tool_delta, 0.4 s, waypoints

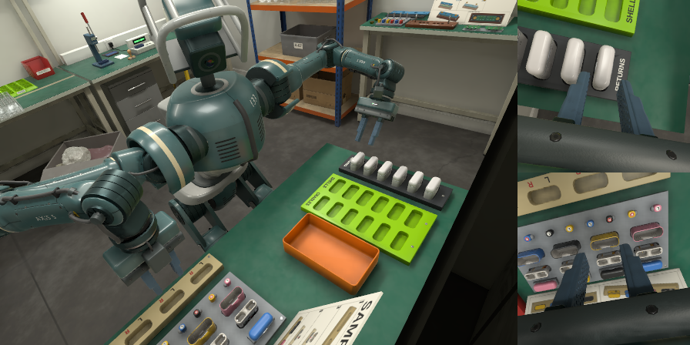R -239 461 290, 0 100 0, 68 0 74, 36. L 249 552 766, -41 79 -46, -73 1 68, 32. Base. Camera 643, -10 63 77, 99 15 0

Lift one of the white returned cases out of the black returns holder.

R500500500500500500500 L494500508500500500500 B500500500
